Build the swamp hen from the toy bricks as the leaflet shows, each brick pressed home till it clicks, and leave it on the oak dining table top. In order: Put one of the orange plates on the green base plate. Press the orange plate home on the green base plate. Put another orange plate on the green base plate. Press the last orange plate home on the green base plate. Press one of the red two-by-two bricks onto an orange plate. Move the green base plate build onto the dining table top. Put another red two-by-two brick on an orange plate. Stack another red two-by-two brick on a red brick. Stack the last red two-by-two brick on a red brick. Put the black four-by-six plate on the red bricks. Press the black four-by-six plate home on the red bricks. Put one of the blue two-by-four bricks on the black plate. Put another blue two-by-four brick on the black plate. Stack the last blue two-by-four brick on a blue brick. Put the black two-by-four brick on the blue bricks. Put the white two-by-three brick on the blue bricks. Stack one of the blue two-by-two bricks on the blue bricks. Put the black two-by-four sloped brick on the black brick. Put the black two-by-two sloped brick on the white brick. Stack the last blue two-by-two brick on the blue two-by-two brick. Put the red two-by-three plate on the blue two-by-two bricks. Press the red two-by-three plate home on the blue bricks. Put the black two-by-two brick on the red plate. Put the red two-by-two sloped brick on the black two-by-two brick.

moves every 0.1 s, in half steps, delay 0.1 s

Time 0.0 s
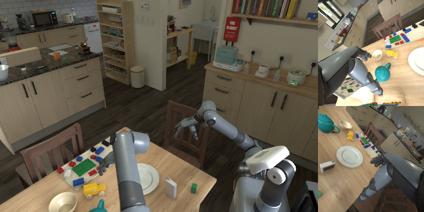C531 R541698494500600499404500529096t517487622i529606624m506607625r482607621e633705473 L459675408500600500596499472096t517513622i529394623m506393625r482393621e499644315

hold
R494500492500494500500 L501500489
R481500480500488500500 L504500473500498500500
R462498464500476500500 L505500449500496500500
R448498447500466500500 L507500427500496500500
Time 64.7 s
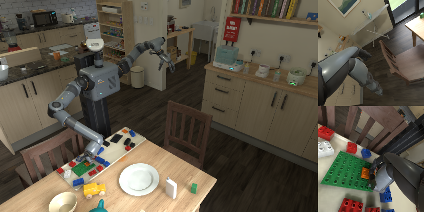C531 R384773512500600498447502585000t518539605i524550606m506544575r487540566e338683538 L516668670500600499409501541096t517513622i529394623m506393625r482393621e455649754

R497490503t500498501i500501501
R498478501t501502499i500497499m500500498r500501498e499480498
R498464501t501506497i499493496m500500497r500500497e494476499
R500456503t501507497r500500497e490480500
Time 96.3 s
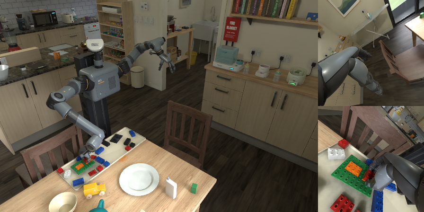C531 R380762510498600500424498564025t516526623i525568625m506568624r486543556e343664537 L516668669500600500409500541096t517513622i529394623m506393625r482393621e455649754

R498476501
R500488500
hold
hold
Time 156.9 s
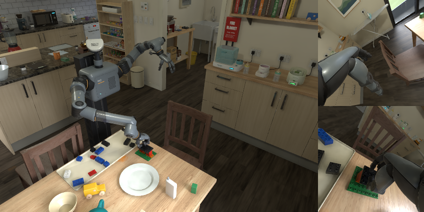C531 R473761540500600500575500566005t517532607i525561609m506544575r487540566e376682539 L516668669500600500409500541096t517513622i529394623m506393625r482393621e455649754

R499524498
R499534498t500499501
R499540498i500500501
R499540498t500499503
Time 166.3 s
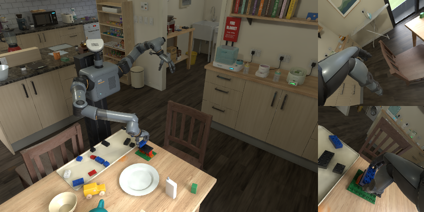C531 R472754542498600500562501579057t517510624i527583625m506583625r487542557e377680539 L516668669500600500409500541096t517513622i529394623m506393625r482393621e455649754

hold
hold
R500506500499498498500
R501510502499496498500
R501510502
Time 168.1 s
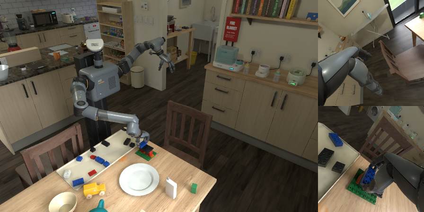C531 R472757543500600499561501580057t517510624i527583625m506583625r486543556e378682540 L516668669500600500409500541096t517513622i529394623m506393625r482393621e455649754

R497528503
R494536505
R493538504
R494538502
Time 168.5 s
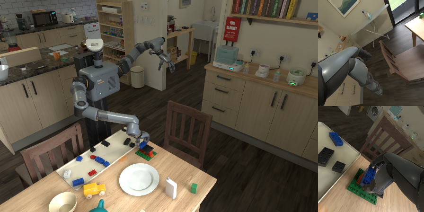C531 R472758543500600500560500580057t516509623i527582625m506583624r486543556e379683540 L515668669500600500409501541096t517513622i529394623m506393625r482393621e455649754

hold
hold
R499538498
R502538496
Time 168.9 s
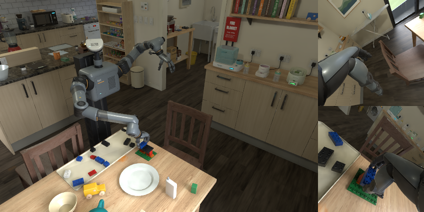C531 R472758543500600499561500579057t516509623i527582624m506582624r486543556e379683540 L515668670500600500409501541096t517513622i529394623m506393625r482393621e455649754

R502538496
hold
R499534496501500502500
R497530497
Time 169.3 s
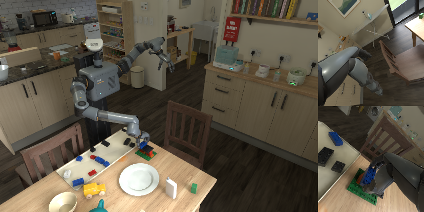C531 R472758543500600500560500580057t516508623i527582624m506582624r486543556e380684541 L515668670501600499409501541096t517513622i529394623m506393625r482393621e455649754

R499528498
hold
hold
R499514498t502533494i499485498m500486497e503496500
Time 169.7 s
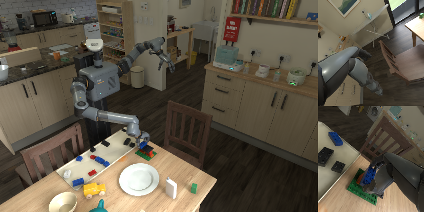C531 R472758543500600500560500580057t516508623i527582624m506582624r486543556e379684540 L515668670500600500409501541096t517513622i529394623m506393625r482393621e455649754

R499502498t501511500i500495500m500495500
R499500498t500499500i500501500m500499500
R499500498t500499500i500501500m500501500
Rt500499500i500502500m500502500
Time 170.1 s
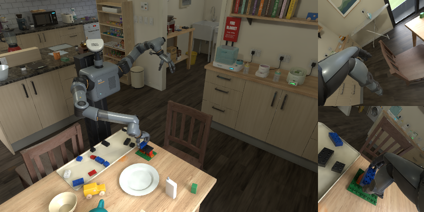C531 R473758543499600500560500580060t516507623i527583625m506583624r486543556e379682540 L516668669500600500409500541096t517513622i529394623m506393625r482393621e455649754

Rt500499500i500502500m500502500
R499500498t500495500i501505500m500505500r500499502
R499498498t501494500i501507500m500508500r500499505
R500482500t501497500i500504500m500506500r500499505
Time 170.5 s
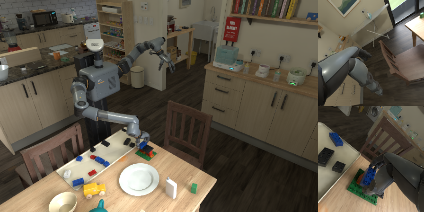C531 R472758543499600500560500580065t516504623i527586625m506586624r486543556e379682540 L516668669500600500409500541096t517513622i529394623m506393625r482393621e455649754

R500464503i500502500r500499505
R496448511500502500500t500500501i500502500m500502500r500499505
R490442519500510500500t500499500r500499505
R483458527498532501500t500499500e450456484
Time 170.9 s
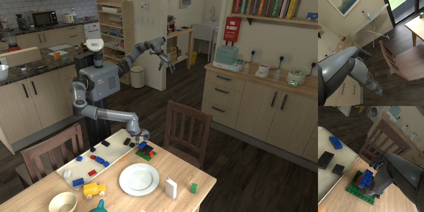C531 R472749544500600500562500579075t517501624i528591625m506592624r487541564e374677538 L516668669500600500409500541096t517513622i529394623m506393625r482393621e455649754

R478484533498554501500t500500499e440452484
R475498542500560500500t500501500r500500501e440452490
R473500546502560499500
R476502546503556500500
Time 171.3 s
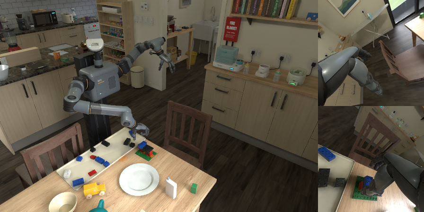C531 R468745550499600499583501555076t517501623i528592625m506593624r487541566e365669536 L516668669500600500409500541096t517513622i529394623m506393625r482393621e455649754

R477500548503554500500e465492498
R477502548500554500500e469518497
R476502546500560500500
R476502546502566499500
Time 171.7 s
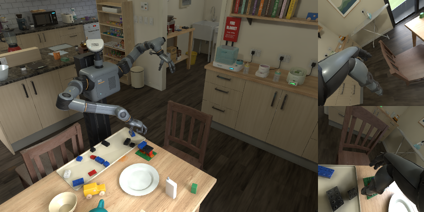C531 R462746561498600500598502517075t517501624i528592625m506593624r487541567e357666536 L516668669500600500409500541096t517513622i529394623m506393625r482393621e455649754

R478506542500566497500
R480510542499566498500
R477514548500566500500
R472522554500566500500
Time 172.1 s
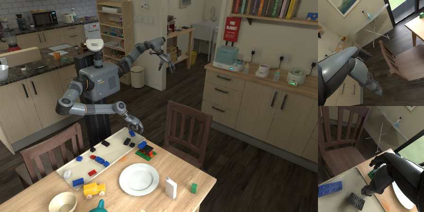C531 R457747570499600501595501469075t517501624i528592625m506593624r487541567e356676535 L516668669500600500409500541096t517513622i529394623m506393625r482393621e455649754

R469532557499564498500e558560514
R468540558499562498500e566562520
R471544553498556501500
R478540542500546503500
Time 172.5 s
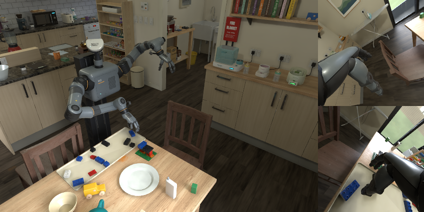C531 R451753583501600501570500429075t517501624i528592625m506593624r487541567e367689538 L516668669500600500409500541096t517513622i529394623m506393625r482393621e455649754

R486532530500534503500
R491520518498522501500
hold
R498502501
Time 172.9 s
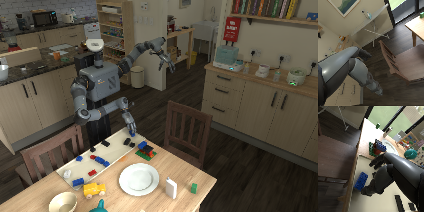C531 R447760590500600500548500412075t517501624i528592625m506593624r487541567e376700543 L516668669500600500409500541096t517513622i529394623m506393625r482393621e455649754

hold
hold
R501516504t500501500i500499500m500499500
R500530510
R500536510501498502500
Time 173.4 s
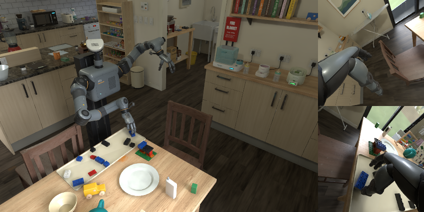C531 R447761590500600500548500412075t517501624i528592625m506593624r487541567e376701544 L516668669500600500409500541096t517513622i529394623m506393625r482393621e455649754

R501534504
R500526500
R499522498
R500516500e501500502
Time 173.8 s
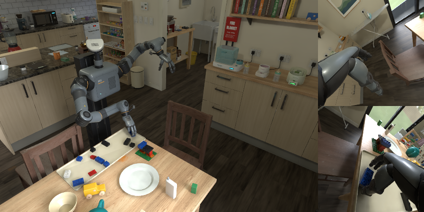C531 R447768591499600500549500413073t517502624i528591625m506592624r487541567e376704546 L516668669500600500409500541096t517513622i529394623m506393625r482393621e455649754

R500510500t500503500i500497500m500497500e503498500
R500504500t500505500i499494500m500495500
R498502501m500495500
Rt500505500i499494500m500495500
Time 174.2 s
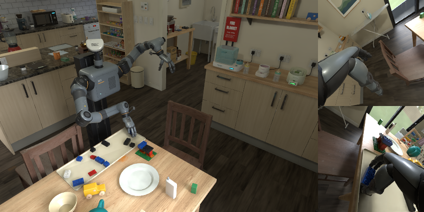C531 R447771591500600500549500413067t517505624i527587625m506589624r487541567e377704546 L516668669500600500409500541096t517513622i529394623m506393625r482393621e455649754

R498500501t500504500i499495500m500495500
Rt499500500i500499500m500495500
Rt500499500m500495500
Rt501515500i499493500m500494500r500500499
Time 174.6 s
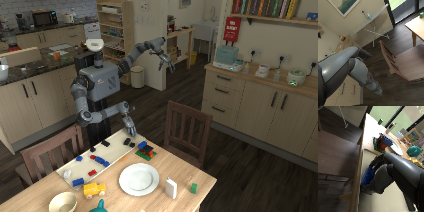C531 R447771592500600500549500413061t517507624i527584625m506584624r487541567e377704546 L516668669500600500409500541096t517513622i529394623m506393625r482393621e455649754

Rt502532496i499485499m500488498r500500497
R500496500t504544490i498479497m500482496
R500492500r500500497
R500482500t504542490i498478497m500479495r500500497
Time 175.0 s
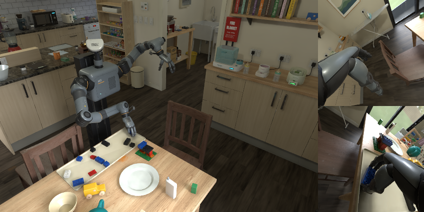C531 R447770592499600500549500413058t516509624i527583625m506583624r487541564e377704546 L516668669500600500409500541096t517513622i529394623m506393625r482393621e455649754

R500472500
R500464500r500500497
R500462500
R500474500r500500497
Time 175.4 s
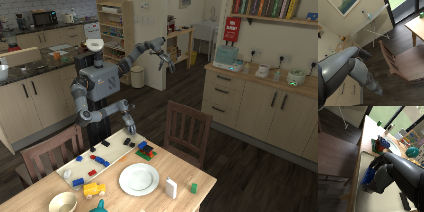C531 R447765592500600500549500413057t516510624i527583625m506583624r487541561e376703545 L516668669500600500409500541096t517513622i529394623m506393625r482393621e455649754

hold
hold
Rr500501498
R500498497
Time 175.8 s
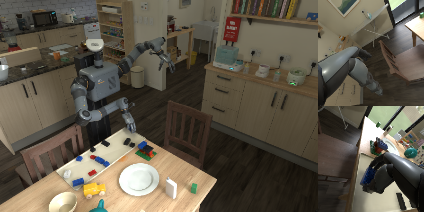C531 R447762592500600500549500413057t516510624i527583625m506583624r487541558e376702545 L516668669500600500409500541096t517513622i529394623m506393625r482393621e455649754

R505492491500490500500e494480489
R512484480500478500500r500502499e483464480
R520476465500464500500e466450471
R529466453500450500500e453436469
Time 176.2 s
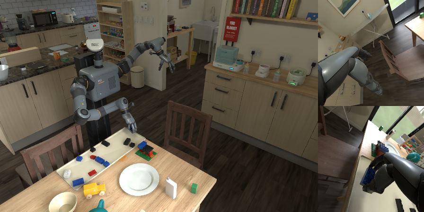C531 R449759589499600500558501419057t516510624i527583625m506583624r486542556e375698543 L516668669500600500409500541096t517513622i529394623m506393625r482393621e455649754

R534460443500442500500e440430469
R535460439500438500500e437428474
R539464434500434500500e445434483
R540468433500434500500e455440490
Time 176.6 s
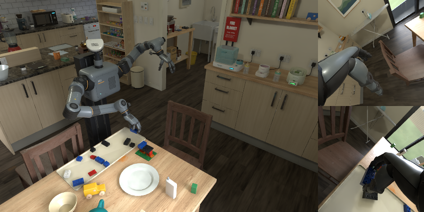C531 R456751576499600499587501451057t516510624i527583625m506583624r486543556e364684537 L516668669500600500409500541096t517513622i529394623m506393625r482393621e455649754

R537476435502434499500t505542489e472442495
R535484442502434499500
R531490446502438499500
R530494449502442499500
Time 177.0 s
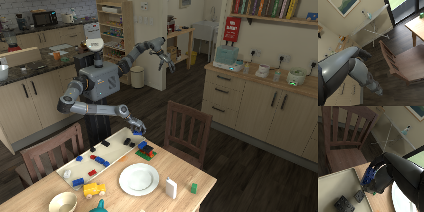C531 R465747561499600500600501504057t516510624i527583625m506584625r486543556e359669535 L516668669500600500409500541096t517513622i529394623m506393625r482393621e454648754

R529496450500446500500
R529496453499450498500
R527498454499450498500e534524503
R530498449498444501500e535572502
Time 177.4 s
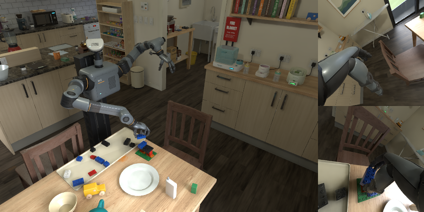C531 R470746552500600499593500537057t516510624i527583625m506584625r486543556e365663536 L516668669500600500409500541096t517513622i529394623m506393625r482393621e454648754

R532500445501438502500
R529502450502440499500
R525504461499448498500
R517512473500468500500
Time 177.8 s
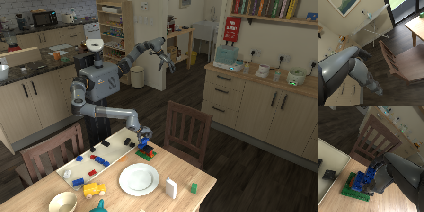C531 R477747541500600500569500572057t516510624i527583625m506584625r486543556e376677539 L516668669500600500409500541096t517513622i529394623m506393625r482393621e455649754

R510520484500488500500
R502516490
R499506496
hold
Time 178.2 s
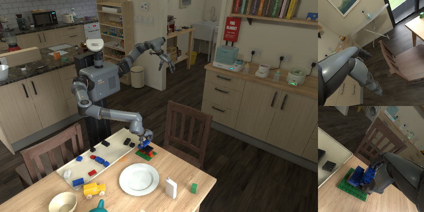C531 R479749538500600500562500579057t516510624i527583625m506584625r486543556e384681542 L516668669500600500409500541096t517513622i529394623m506393625r482393621e455649754

Rt506541489i498477496
hold
R502502496500498500500
R502504493
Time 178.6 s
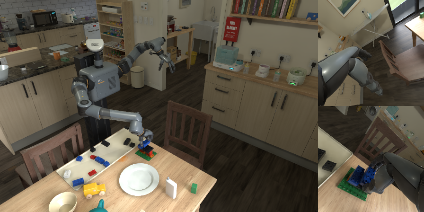C531 R479750538500600500562500579057t518510624i527583625m506583625r486543556e384681542 L516668669500600500409500541096t517513622i529394623m506393625r482393621e455649754

R502514496500498500500
R500524500
R500524503
R498518501
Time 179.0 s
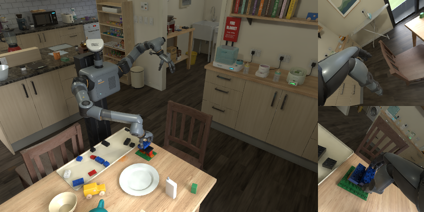C531 R479753537500600500561500580057t518510624i527583625m506583625r486543556e386683543 L516668669500600500409500541096t517513622i529394623m506393625r482393621e455649754

R498512501
R498508501
R498506501t503541490m500480495
R498508501
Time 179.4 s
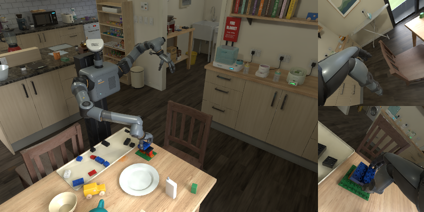C531 R479756537500600500561500579057t518510624i527583625m506583625r486543556e386685543 L516668669500600500409500541096t517513622i529394623m506393625r482393621e455649754

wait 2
R500502500
hold
R503502500
hold
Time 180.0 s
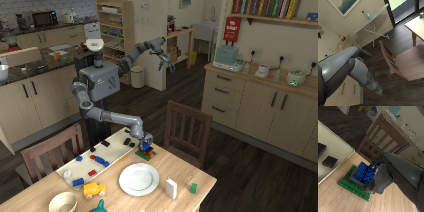C531 R478757538500600500561500579057t517510624i527583625m506583624r486543556e386685543 L516668669500600500409500541096t517513622i529394623m506393625r482393621e455649754

hold
R500506500
R500512500
R500520500
R498528501t503541490i498479497e505506503
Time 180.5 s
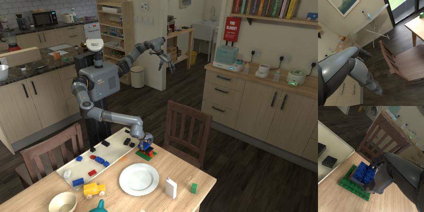C531 R479757538500600500561500579057t517509624i527583625m506583624r486543556e386685544 L516668669500600500409500541096t517513622i529394623m506393625r482393621e455649754

R495536504
R494540502
R496536501
R496538501
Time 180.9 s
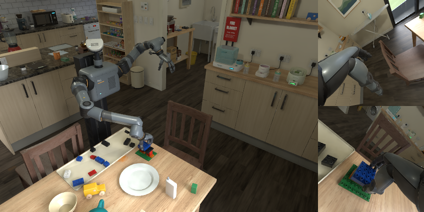C531 R479758538501600499561500579057t516509623i527582624m506582624r486543556e386685544 L515668670500600500409501541096t517513622i529394623m506393625r482393621e455649754

hold
R499538498
R502538496
hold
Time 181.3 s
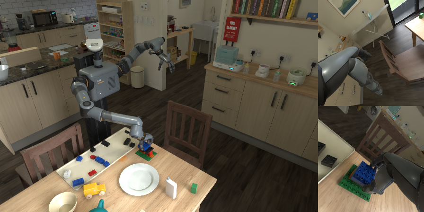C531 R479758538501600499561500579057t516508623i527582624m506582624r486543556e387686544 L515668670500600500409501541096t517513622i529394623m506393625r482393621e455649754

hold
R500532497
R500528497
hold
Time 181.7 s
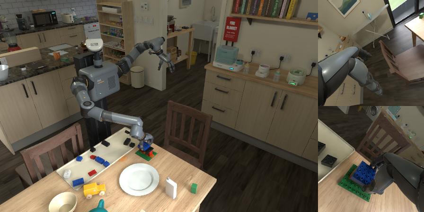C531 R479758538501600499561500579057t517508623i527582624m506582623r486543556e387686544 L515668670501600499409501541096t517513622i529394623m506393625r482393621e455649754

hold
hold
R500514497t501522498i499490499m500491499
R500502497t501500500i500499500m500499500
R500500497t500499500i500501500m500501500
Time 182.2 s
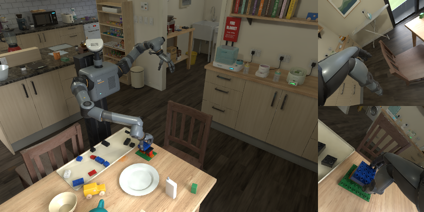C531 R479758538501600499561500580058t517508623i527582624m506582624r486543556e387686544 L515668670500600500409501541096t517513622i529394623m506393625r482393621e455649754

Rt500499500i500502500m500501500
Rt500499500i500502500m500502500
Rt500498500i500502500m500502500
R499500498t500493499i501507500m500509500r500498504 L500500497
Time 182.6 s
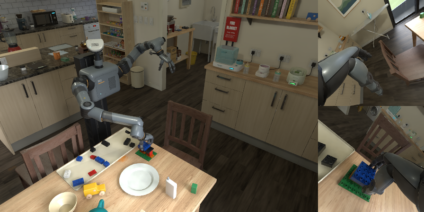C531 R479758538500600500561500580063t517505623i527584624m506584624r486543556e387685544 L516668669500600500409500541096t517513622i529394623m506393625r482393621e455649754

R499498498t500496500r500499505
R500482500t500499500i500504500m500505500r500499505
R498462501i500501500r500499506 L500500503
R486444493 L498500504
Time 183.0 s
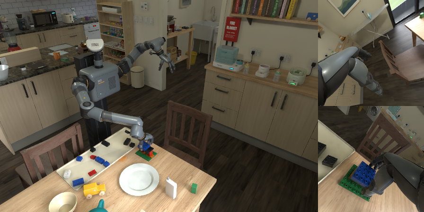C531 R479756537500600500561500579075t517501623i528591624m506592624r487542561e386685543 L516668669500600500409500541096t517513622i529394623m506393625r482393621e455649754

R469440481500502500500r500499504e459462479
R442460462500508500500r500499503e439466473
R420486447500512500500e423480473 L499500498
R410500442500512500500e417490478
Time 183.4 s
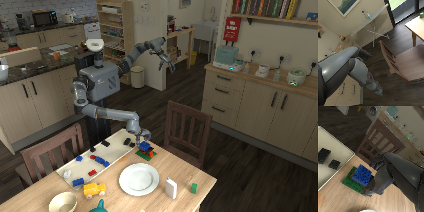C531 R470745532500600499564501577073t517502623i528591624m506592624r487540566e373677538 L516668669500600500409500541096t517513622i529394623m506393625r482393621e455649754

R409502443501512502500e418488485
R409504443501512502500e427490490
R412506443500510500500e431490495
R412512443500512500500e435494500
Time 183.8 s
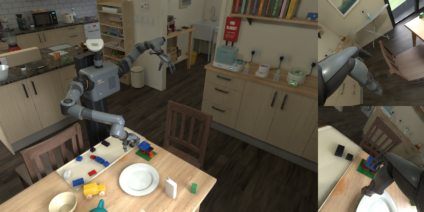C531 R452746521500600499570500572073t517502623i528591624m506592624r487540567e359675535 L516668669500600500409500541096t517513622i529394623m506393625r482393621e455649754

R413514442501514502500e439494501
R413516442501514502500e447490502
R412520443501512502500e453496506
R413518442500512500500e457496507
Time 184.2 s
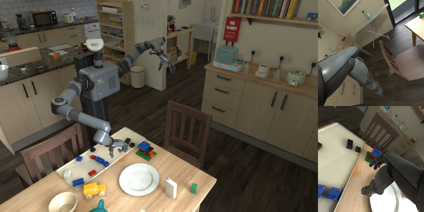C531 R433748508500600499576500564073t517502623i528591624m506592624r487540567e346674536 L516668669500600500409500541096t517513622i529394623m506393625r482393621e455649754

R413520442500512500500e464496507
R413520442500512500500
R412520443501512502500
R412520443501512502500
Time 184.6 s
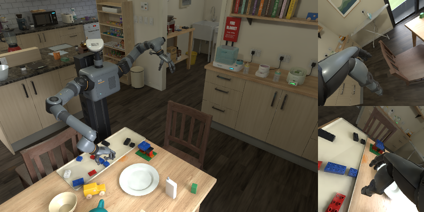C531 R414753496500600499582500557073t517502623i528591624m506592624r487540567e338673537 L516668669500600500409500541096t517513622i529394623m506393625r482393621e455649754

R413520442500514500500
R413520442500514500500
R414518444500512500500
R421518449500510500500e507512499
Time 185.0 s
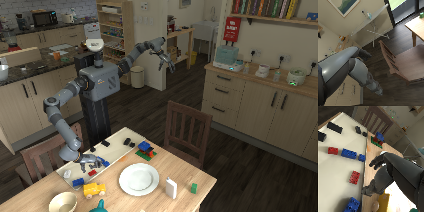C531 R394757484500600500587500549073t517502623i528591624m506592624r487540567e334675538 L516668669500600500409500541096t517513622i529394623m506393625r482393621e455649754

R430516454500510500500
R448512465500508500500
R467510478
R484504490498502501500
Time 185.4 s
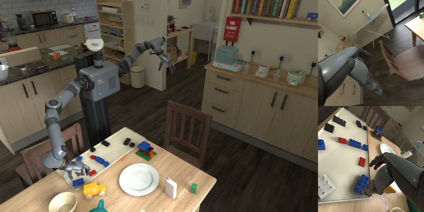C531 R379760474501600500591499542073t517502623i528591624m506592624r487540567e336679538 L516668669500600500409500541096t517513622i529394623m506393625r482393621e455649754

R495500497
hold
hold
R501512502501500502500
